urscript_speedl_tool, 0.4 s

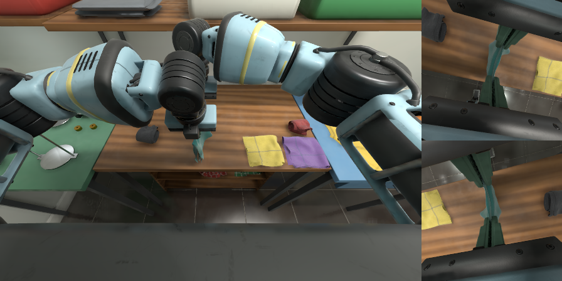R -39 330 339, 0 99 -12, -100 0 0, 2. L -44 328 259, 0 96 29, 100 0 0, 3. Base. Head 0 54. Camera 1271, 0 81 58, 100 0 0

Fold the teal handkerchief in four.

speedl(in_tool([-0.003, -0.005, 0.010, -0.02, -0.02, 0.00]), a=5) # right
rq_move(255) # right
speedl(in_tool([0.000, 0.008, 0.013, 0.04, 0.00, 0.01]), a=5) # left
rq_move(255) # left
set_base([0.000, 0.000, 0.000])
set_head([0.00, 0.00])
